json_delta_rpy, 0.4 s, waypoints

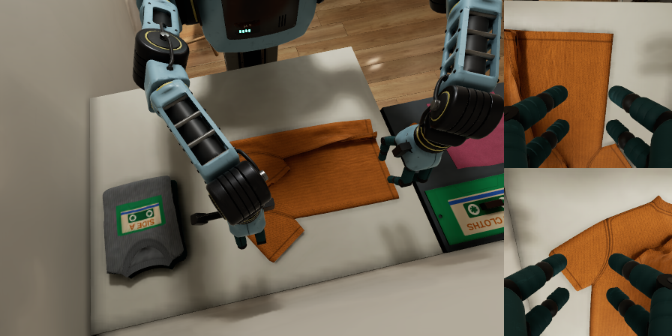R 624 -148 174, 0 0 -100, -100 0 0, 37, tips 19 -26 131, 19 26 131, -19 26 131, -19 -27 132. L 578 197 174, -1 0 -100, 100 0 -1, 36, tips 19 26 131, 19 -26 131, -19 -26 131, -19 26 131. Base. Camera 730 -139 754, -35 4 -93, 21 98 -4

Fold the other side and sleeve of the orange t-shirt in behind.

{"right": {"position": {"x": -1.4, "y": 0.9, "z": 2.9}, "rotation": {"roll": 0.0, "pitch": -0.2, "yaw": 0.0}, "grip": 0.32, "thumb": {"thumb_x": 0.0, "thumb_y": -0.3, "thumb_z": 0.0}, "index": {"index_x": 0.0, "index_y": -0.5, "index_z": -0.1}, "middle": {"middle_x": 0.0, "middle_y": 0.1, "middle_z": -0.1}, "ring": {"ring_x": 0.0, "ring_y": -0.1, "ring_z": -0.1}}, "left": {"position": {"x": -2.4, "y": 1.1, "z": 1.8}, "rotation": {"roll": 0.0, "pitch": -0.2, "yaw": 0.0}, "thumb": {"thumb_x": 0.0, "thumb_y": 0.1, "thumb_z": 0.0}, "index": {"index_x": 0.0, "index_y": 0.3, "index_z": -0.1}, "middle": {"middle_x": 0.0, "middle_y": -0.1, "middle_z": -0.1}, "ring": {"ring_x": 0.0, "ring_y": -0.3, "ring_z": -0.2}}, "base": {"forward": 52.3, "left": -0.1, "turn_left": 0.1}}
